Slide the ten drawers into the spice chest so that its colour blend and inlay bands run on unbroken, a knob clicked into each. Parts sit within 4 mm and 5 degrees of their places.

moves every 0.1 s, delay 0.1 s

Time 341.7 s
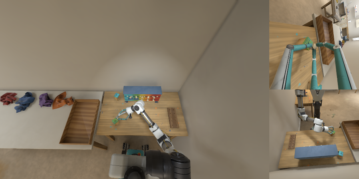C556 R451771340423558474442451565014t500487699i513507699m489507699e556742282

R486514496
R494509498
R498505499
R499502499500500500500
hold
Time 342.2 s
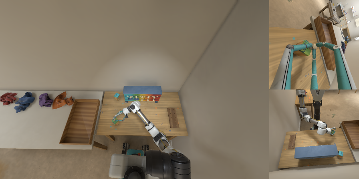C556 R445777339423555468441458569014t500487699i513507699m489507699e550741284

hold
hold
Rm507497497
hold
hold
hold
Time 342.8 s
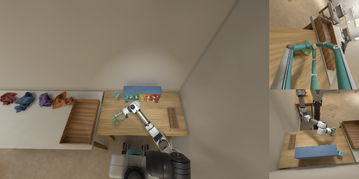C556 R445777338423555468441458569014t500487699i513507699m489506698e550741284

hold
hold
R499500500
hold
R499500499
Ri488493495m507498498
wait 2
Ri490494496
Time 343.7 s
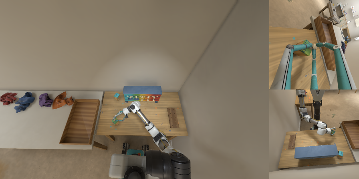C556 R445778339423555468441458569014t500487699i512507699m488506698e550741284

R499501498500500501500
R499504497500500502500
R500506496500499503500i489493495
R500506496500499503500
R499505497
R497504497
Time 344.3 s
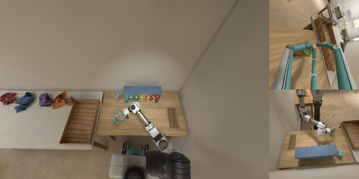C556 R445779338422553467442456569014t500487699i512507699m488506698e550742283

R496503498
R496502498
R496501498
R497501498500500501500
R499502499498500505500
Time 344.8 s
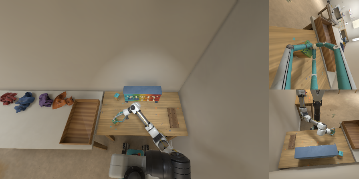C556 R444781337421552467442456569014t500487699i512507699m488506698e550742282

R502504501496500511500
R504506502494500515500
R505506502493500517500
R503505501495500512500
R501504500t501504499i491495497m505500499
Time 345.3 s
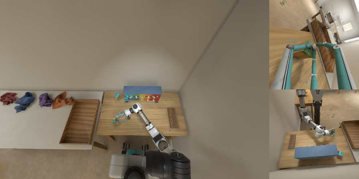C556 R445782337414537464449452571014t500487699i513507699m489506698e549742282

Rt500502499i493495497m504501499
Rm504500499
Ri491495497
hold
hold
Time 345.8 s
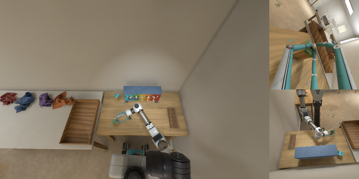C556 R445783338412531464452451573015t500487699i513507698m488507699e548742282

Rt500501500i496497499m502500500
Rt500499500i500499500m501500500
Ri501500500m499500500
Rt500498500i501501500m498501500
Rt500498500i502501500m497501500
Rt500497500i502501500m497502500
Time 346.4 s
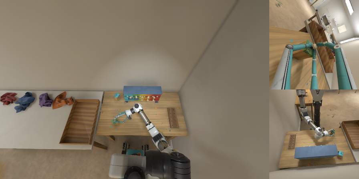C556 R445783337412532464452451573019t500485699i515508699m487508699e548742282

Rt500493500i506503500m492504500
Rt500492500i504503500m491504500
Rt500491501m492504501
Rt500492501i501501500m493502501
Rt500493502
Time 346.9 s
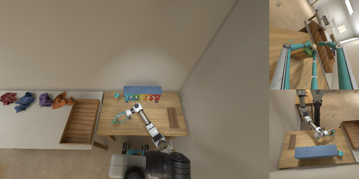C556 R445782338412532464452450572033t500479698i520512699m480513699e548742283

Rt500493502
R500501499t500499500i497498499m502497499
Rt500505499i491495498m509494498
R499500499t500507498i490494497m511493497
R499498499t500506499i493496498m508494498
R500497500t500494502i508505503m494503503
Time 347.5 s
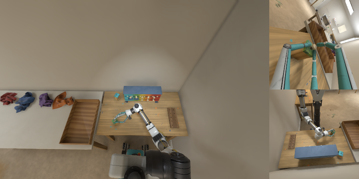C556 R445782338412532464452451573020t500482698i513507697m485509697e548742282

R501497500t500492502i510506503m492505503
R504497501501500500500
R507496502503499500500t500499500i502501500m498501500
R509493503509497500500
R509489503518494500500
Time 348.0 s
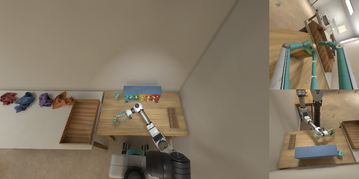C556 R446781338412532464452450572036t500476699i521512700m479512700e549742282

R506485502528489500500
R502482500538484500500
R497480498546478499500
R495480497550474498500
R493480497550470498500
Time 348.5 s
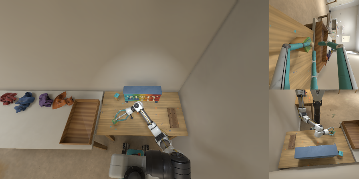C556 R449777339419548466442426535036t500476699i521512699m479512700e554741284

R493482496549466497500
R492484497547463496500
R492486496544460495500
R492489496542458494500e496479531
R492491496539456493500e493477532
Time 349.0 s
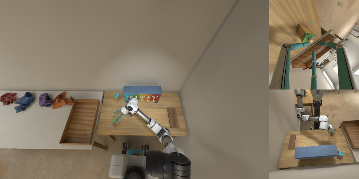C556 R448771339438574474444435449036t500476699i521512699m479512700e557735295

R491494496537454492500e490475533
R491496496534451491500e487472535
R492500496531450489500
R491502496527448488500
R491504495524447487500
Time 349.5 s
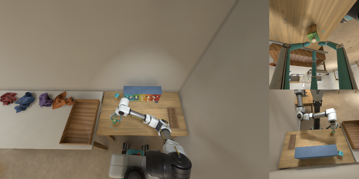C557 R446770338463592485495482402036t500476699i521512699m479512700e552724309

R491506496521447485500
R492507496517450485500
R493507497513455486500
R494505497509464488500
R496504497505475492500
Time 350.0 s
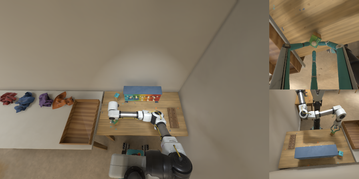C557 R445773337491600496565503424036t500476699i521512699m479512700e541709321

R497502498503485495500
hold
R499500499501497499500
hold
hold
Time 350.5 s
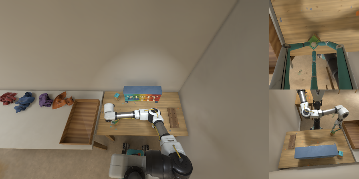C557 R445775337500600500581500442036t500476699i521512699m479512700e536705323

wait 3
Rt500505500i495497500m505497500
Rt500511500i490494500m510494500
R499500499t500511500i490494500m511494500
Rt500503499i495497498m505497498
Rt500516494i479488491m521488491
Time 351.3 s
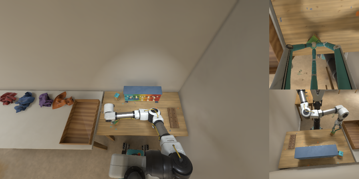C557 R445775337500600500581500442015t500486699i512507700m488507700e536705323

Rt500504500i497498500m503499500
Rt500499502i502501503
Rt500499501i499500501m501500501
Rt500515494i480489491m520488491
Rt500503499i496498498m504497498
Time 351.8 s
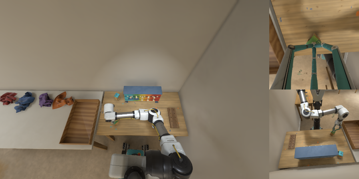C557 R445775337500600500581500442001t500492698i505503698m495503698e536705323

Rt500498502i503503502m497503502
R499500499
R499501499m498502501
R499502499i501500500
R499503499
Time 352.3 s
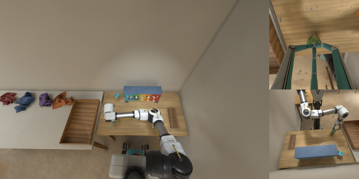C557 R445775337500600500581500442004t500491700i507505700m493505700e536705323

R498503499
R498504499
R499506499
R499507499
R499508499
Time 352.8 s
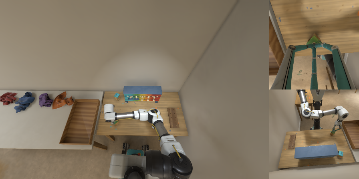C557 R445777337500600500581500442005t500491700i508504699m493505700e535706322

R499508499
R500510499m500499500
R500512499t500499500
R500513499
R500513499
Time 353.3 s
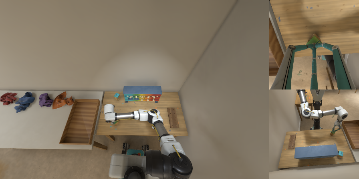C556 R444779338499600501581501442005t500491699i508505699m492505699e534706323

Rt500504499i496498499m504497499
Rt500507498i492496498m507495498
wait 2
R500502499t500504498i494496498m506496498
R500493499t500496500i501501500m498500500
R499491499t500488501i510506501m490505501e502499500
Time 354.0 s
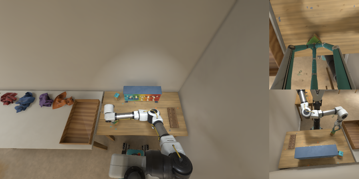C556 R444779338499600501581501442005t500491699i508505698m492505698e534706323

R499491499t500484502i513508502m487507502e501500500
R499495498500499500500
Rt500496500
R500499500500498500500m498501500
hold
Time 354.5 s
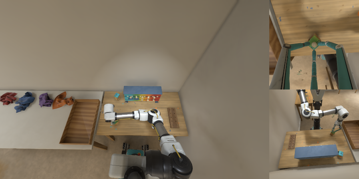C556 R445776337500600500582500442034t500476700i520512700m480511700e535706322

hold
R499501499500499500500
R499505499
R499509499
R499512498
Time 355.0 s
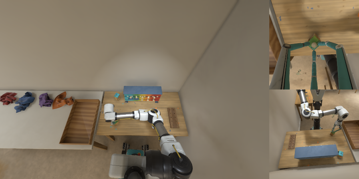C557 R445777337500600500583500444035t500476700i520512700m479512700e535706322

R500511498
R500508499
hold
hold
hold
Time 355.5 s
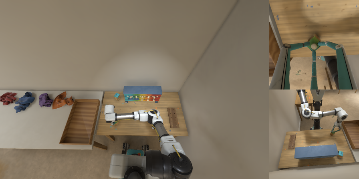C557 R445781337500600500583500444035t500476700i520512700m479512700e535708321

hold
Rt500506500i495497500m505497500
Rt500512500i490494500m510494500
Rt500512500i490494500m511494500
Rt500506498i492495497m508496497
Rt500512494i484490492m516491492
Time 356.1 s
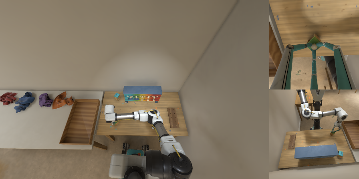C557 R445781337500600500583500444019t500485701i514508701m486508701e535708321

Rt500519491i475485487m525485487
Rt500519492i474486488
hold
Rt500518494i475485488
Rm525486489
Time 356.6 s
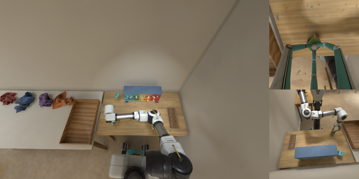C557 R445781337500600500583500444016t500486698i513508699m487508699e535708321

R499497499
R499494499
R500487499501500500500
R503481500503501500500
R510477501507503500500
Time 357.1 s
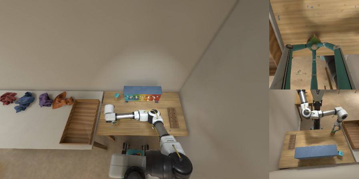C557 R445779337500600501583501444016t500486698i513508699m487508699e535707322

R517476502512505501500
R526481502518507503500
R535488503525509504500
R541495504529511506500
R544500505531511508500e548515487
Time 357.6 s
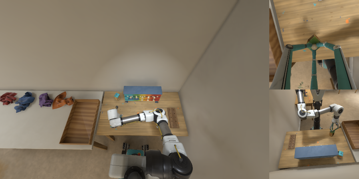C557 R455771341497597525577518439016t500486698i513508699m487508699e546706323

R544503506532511509500
R544506508532511510500
R544507509532511511500
R543509511532510512500
R543511513533508513500
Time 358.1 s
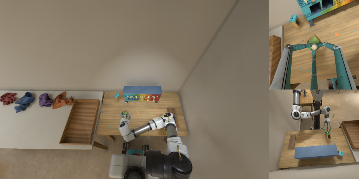C556 R474772347493574567561557444016t500486698i513508699m487508699e566713316

R543512515533507514500
R543514516533506514500
R542514518532505515500e531518467
R540515520531504515500e524518468
R537515523529502514500
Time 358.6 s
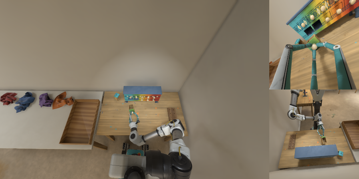C556 R492775357490533594540588474016t500486698i513508699m487508699e581719305

R531512524525501512500
R523509523519500509500
R515505519512500506500e501506492
R507503514507500503500e502506492
R503501508e503504493
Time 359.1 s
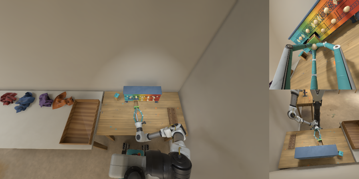C556 R504778367489501599526596502016t500486698i513508699m487508699e583724298

Rt500517494i474485487
hold
R499499500
hold
hold
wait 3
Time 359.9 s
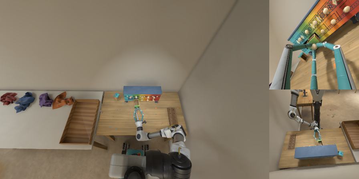C556 R504778369489500599526597503016t500486698i512507699m487507699e584726296

hold
R499496501499500499500
R500495504498499498500
R500495506498500498500
R500497507
R499498507
R499499506
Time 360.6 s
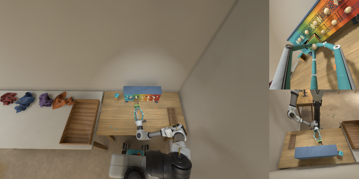C556 R504777370489502599528596501016t500486698i512507699m487507699e585724297

R500499504
R502499503
R502499502
R502499503
R499499504500501500500
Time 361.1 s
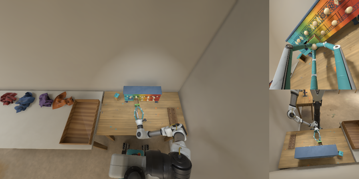C556 R505777373489502599528596501016t500486698i512507699m487507699e585724298

R497499505500502500500
R496499503
hold
hold
Rt500517495m526487489
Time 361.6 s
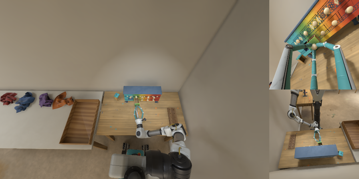C556 R505778374491502600528596501016t500486698i512508699m487507699e584724298

hold
hold
hold
R495499505500503499500
R491499511500506499500
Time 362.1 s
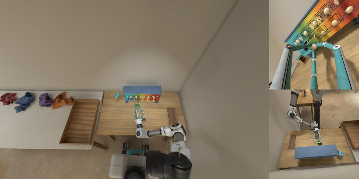C556 R505777375491502600528596500016t500486699i513507699m487507699e584724298

R488500521500508500500
R489500529500507500500
R493500535500505500500
R496500536e485496513
R498500532
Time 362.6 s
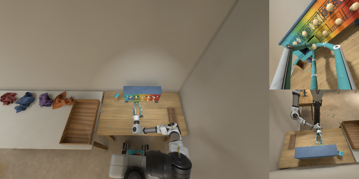C556 R502778386500502600528596498016t500486699i512507699m487507699e575726300

R498499525
R499499516
R499499510
R499499505
hold
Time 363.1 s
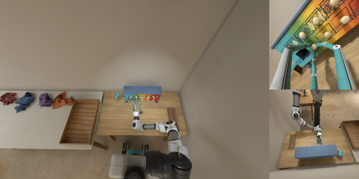C556 R502778395500502600528596498016t500486699i512507699m487507699e572725304

hold
Rt500513496i480489492m520490492
Rt500504499i493496498m507497498
Rt500499500i501500500m499500500
Rt500499500i501501500m499501500
Rt500498500i501501500m499501500
Rt500498500i501501500m499501500
Rt500495500i505503500m495503500
Rt500493500i507504500m494504500
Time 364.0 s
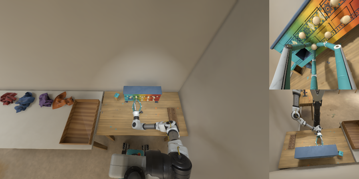C556 R502778395500502600528596498022t500482699i515509699m484509699e572724304

hold
Rt500497500
hold
R498499499
R498500499
R498500496
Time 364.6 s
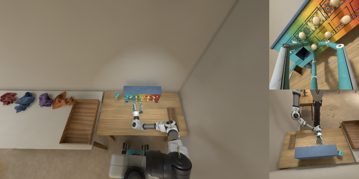C556 R502778395500502600528596498037t500475699i522513699m478513699e572724304

R498499493
R499497485
R499495478
R499490468
R500486461500501500500e514501491
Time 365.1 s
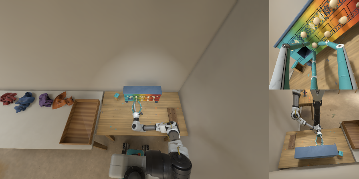C557 R502777390500502600528596498037t500475699i522513699m478513699e573725302

R499484459e514501491
R499483461e512501492
R499486470
R499489479
R499494488
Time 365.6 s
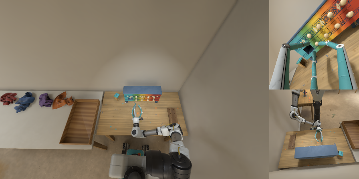C556 R502771375501503600528596497037t500475699i522513699m478513699e578726299

hold
hold
hold
hold
B497500500
B489500500
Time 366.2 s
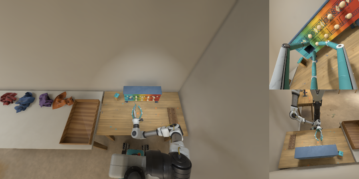C556 R502771373501502600528596497037t500475699i522513699m478513699e579726298

B478500500
B467500500
B457500500
B448500500
B441500500
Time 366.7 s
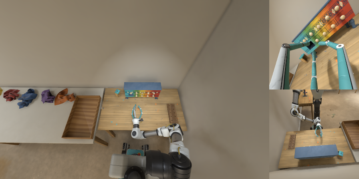C557 R502771372501502600528596497037t500475699i522513699m478513699e579726300

B437500500
B435500500
B435500500
B437500500
B442500500
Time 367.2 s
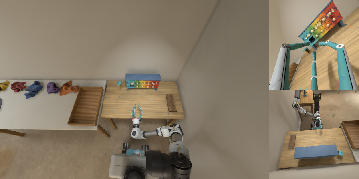C556 R502771373501502600528596497037t500475699i522513699m478513699e579726302

B448500500
B456500499
B466501499
B477501500
B488500500
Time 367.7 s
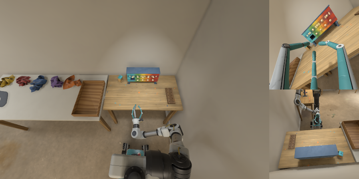C556 R502770374501502600528596498037t500475699i522513699m478513699e579726301

hold
hold
hold
hold
hold
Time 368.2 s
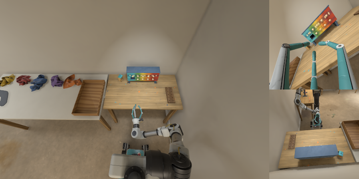C557 R502771373501502600528596497037t500475699i522513699m478513699e579726298

hold
R499500499500500501500
R502502496498501504500i499499500m501499500
R507505493495503510500t500505499i493495498m508495498
R516512487490506520500t500501500i499499500m502499500
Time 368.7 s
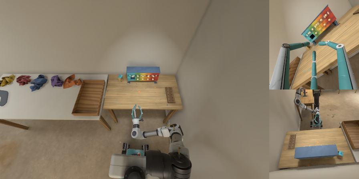C556 R502771372502504600525597496036t500475699i521512699m479512699e579727298

R524518481485510530500t500503499i496498499m503498499
R533526474481516540500t500510497i488493496m512493496
R539531470479522547500t500501500i499499500m501499500e530507462
R543535468479529550500t500506499i492496498m508496498e529507459
R544536468480534550500t500495502i508505503m492505503e527506459
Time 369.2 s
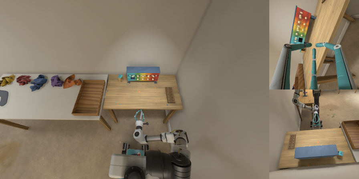C556 R516783363513532594470591473018t500482698i513507697m488507697e588730287

R544537468481539548500t500496502
R544537469482543545500
R545537470484547541500
R546538470486550537500e511504464
R546539471487554533500e506505468
